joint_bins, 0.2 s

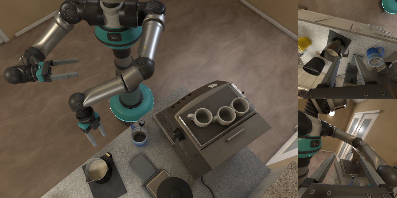R joints 36 45 -6 106 -39 89 -68, 311 -110 400, -27 96 -7, 90 28 33, 80. L joints 94 1 -98 65 -106 86 -53, 535 -20 190, 34 21 -92, -85 48 -21, 48. Torso joints 373. Camera 785 230 1165, -42 -5 -90, -8 100 -1

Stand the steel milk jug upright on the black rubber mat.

128 128 128 128 128 128 128 255 131 129 129 132 129 130 131 254 128
